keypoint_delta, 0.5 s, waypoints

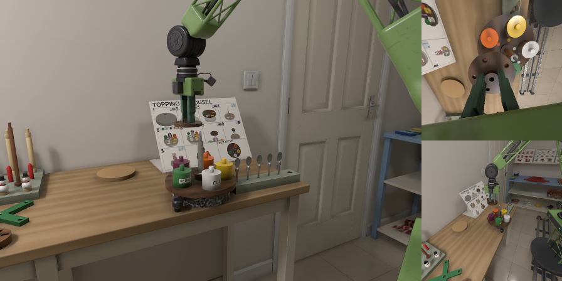R -71 151 880, 0 100 -1, 60 -1 -80, 24. Base. Camera 376, 0 23 97, 100 0 0

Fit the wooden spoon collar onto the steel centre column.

R503499500514499481486499519 B500500500
